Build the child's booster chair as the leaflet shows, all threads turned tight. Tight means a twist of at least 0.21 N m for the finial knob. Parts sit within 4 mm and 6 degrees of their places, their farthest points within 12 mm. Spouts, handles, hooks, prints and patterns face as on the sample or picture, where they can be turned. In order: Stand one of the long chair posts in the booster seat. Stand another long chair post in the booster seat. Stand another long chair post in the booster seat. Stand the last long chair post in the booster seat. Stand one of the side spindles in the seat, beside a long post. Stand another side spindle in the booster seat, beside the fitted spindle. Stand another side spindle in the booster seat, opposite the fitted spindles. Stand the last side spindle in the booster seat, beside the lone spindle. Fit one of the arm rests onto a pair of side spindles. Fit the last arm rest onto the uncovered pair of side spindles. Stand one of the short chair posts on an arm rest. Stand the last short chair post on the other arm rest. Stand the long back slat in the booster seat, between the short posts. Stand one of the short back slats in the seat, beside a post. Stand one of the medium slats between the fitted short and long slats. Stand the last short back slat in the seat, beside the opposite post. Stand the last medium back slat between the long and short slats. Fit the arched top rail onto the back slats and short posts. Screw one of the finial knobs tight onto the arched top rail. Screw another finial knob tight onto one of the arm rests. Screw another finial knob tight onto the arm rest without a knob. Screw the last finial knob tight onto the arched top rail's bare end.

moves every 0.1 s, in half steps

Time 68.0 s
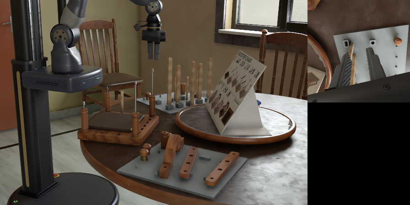C516 R504574696499600499431500572028e437466705

R562472578501516498500
R561474577500514500500
R563480576500514500500
R563492576501516498500
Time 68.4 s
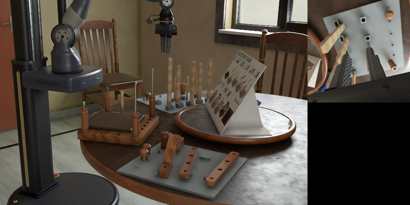C516 R519569713499600499440500580028e445470712

R554516568501514498500
R545540556503512499500
R533568539503508499500
R519586523501504498500
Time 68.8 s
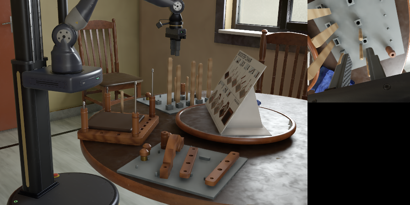C516 R529577726499600500448500585028e456478717

R506588509
R500576500
R497554498
R497534498
